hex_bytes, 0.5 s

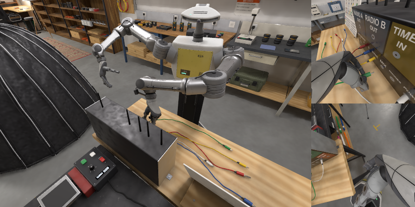R -322 555 950, 81 47 -35, -57 77 -30, 104, tips 9 -10 133, 25 112 135, 7 113 135, -11 113 131. L -67 643 590, -41 90 -13, -67 -21 71, 0, tips 18 -39 122, 19 -60 123, 7 -48 67, -11 -47 60. Base. Camera 1576, -2 64 77, 100 3 0

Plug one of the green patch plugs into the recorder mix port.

8008008008008008000008008008008008008008008008008008008008F877097986E8146A9FEF800800800800800800800800800800800800800800800
